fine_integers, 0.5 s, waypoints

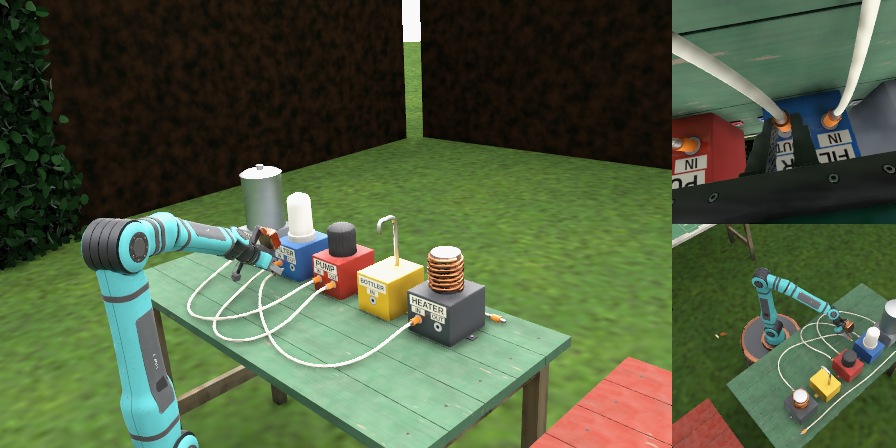R 687 157 64, 73 -5 -68, 7 100 0, 16. Camera -646 -1195 882, 73 59 -33, 61 -79 -7
68654,15718,6434,855,23188,-359,1641

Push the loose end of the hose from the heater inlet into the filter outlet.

70403,15625,6107,2060,23049,-899,40
